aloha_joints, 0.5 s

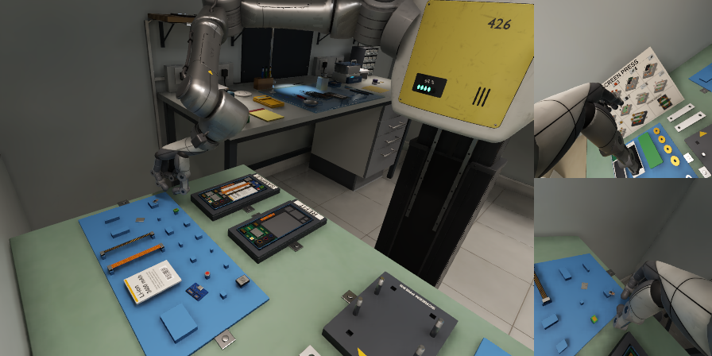R joints 71 65 -91 103 -136 79 -46, 612 -357 836, 19 5 -98, 45 -89 4, 3, tips 17 37 122, 19 65 124, 7 47 80, -11 44 72. L joints 53 77 -36 132 64 -85 64, 589 306 1112, 0 0 -100, -100 0 0, 104, tips 9 10 133, 25 -112 135, 7 -113 135, -11 -113 131. Torso joints 722. Base. Camera 849 219 1229, -60 -63 -50, -75 65 7
[0.927, 1.344, -0.633, 2.298, 1.121, -1.487, 1.116, 1.00, 0.009, 0.010, 0.133, 0.025, -0.112, 0.135, 0.007, -0.113, 0.135, -0.011, -0.113, 0.131, 1.240, 1.134, -1.584, 1.798, -2.375, 1.377, -0.801, 0.03, 0.017, 0.037, 0.122, 0.019, 0.065, 0.124, 0.007, 0.047, 0.080, -0.011, 0.044, 0.072, 0.722, 0.000, 0.000, 0.000]

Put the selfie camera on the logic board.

[0.927, 1.345, -0.632, 2.299, 1.121, -1.487, 1.116, 1.00, 0.009, 0.010, 0.133, 0.025, -0.112, 0.135, 0.007, -0.113, 0.135, -0.011, -0.113, 0.131, 1.230, 1.084, -1.570, 1.639, -2.346, 1.311, -0.871, 0.03, 0.018, 0.037, 0.122, 0.019, 0.065, 0.124, 0.007, 0.047, 0.080, -0.011, 0.044, 0.072, 0.722, 0.000, 0.000, 0.000]
